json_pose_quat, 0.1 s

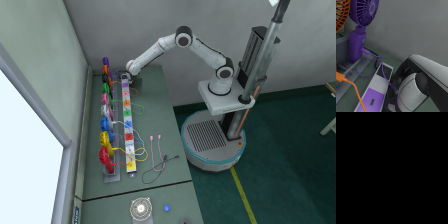R 687 -353 20, 14 -8 -99, -13 -99 6, 3, tips 25 49 155, 26 82 157, 9 63 93, -14 59 83, -31 58 75. Base. Camera 689 956 1137, -15 -62 -77, -97 25 -1
{"arm": {"position": [0.687, -0.353, 0.020], "rotation": [0.034, 0.995, -0.061, 0.074], "gripper": 0.003, "thumb": [0.025, 0.049, 0.155], "index": [0.026, 0.082, 0.157], "middle": [0.009, 0.063, 0.093], "ring": [-0.014, 0.059, 0.083], "little": [-0.031, 0.058, 0.075]}, "base": [0.000, 0.000, 0.000]}

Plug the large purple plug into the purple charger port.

{"arm": {"position": [0.686, -0.353, 0.015], "rotation": [0.035, 0.995, -0.061, 0.075], "gripper": 0.000, "thumb": [0.025, 0.052, 0.153], "index": [0.027, 0.079, 0.156], "ring": [-0.014, 0.059, 0.084], "little": [-0.030, 0.058, 0.076]}}
